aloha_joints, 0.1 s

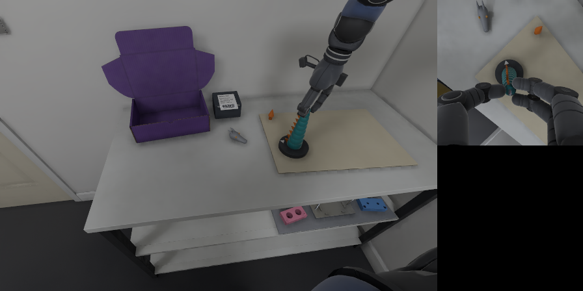R joints -23 127 22 127 -59 20 -157, 602 -418 188, 10 5 -99, 58 -82 1, 10, tips 0 -19 159, 15 13 161, -15 14 160. Torso joints 578. Base. Camera 132 -23 594, 67 -14 -73, -21 -98 0
[-0.396, 2.214, 0.390, 2.210, -1.029, 0.353, -2.736, 0.06, 0.000, -0.019, 0.159, 0.015, 0.013, 0.161, -0.015, 0.014, 0.160, 0.578, 0.000, 0.000, 0.000]

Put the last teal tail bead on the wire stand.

[-0.398, 2.214, 0.390, 2.210, -1.028, 0.352, -2.736, 0.06, 0.000, -0.020, 0.159, 0.015, 0.014, 0.161, -0.015, 0.015, 0.160, 0.578, 0.000, 0.000, 0.000]
